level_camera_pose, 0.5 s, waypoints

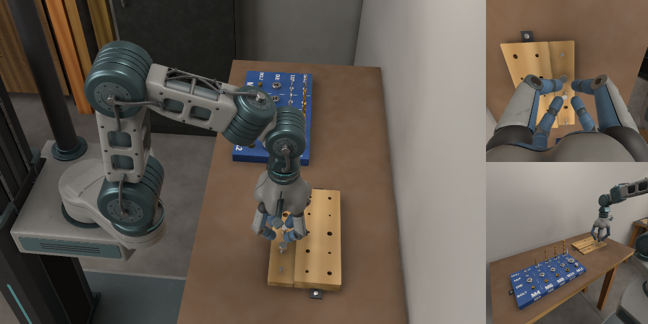R 60 903 704, 0 100 0, -59 -1 81, 29, tips 0 -24 158, 24 0 157, 0 24 157, -23 0 157. Base. Camera 980, -1 71 70, 100 2 0
R515726426500600500441499581029t500500500i500500500m500500500r500500500 B500500500

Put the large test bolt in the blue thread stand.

R516735422500600500438500578029t500500499
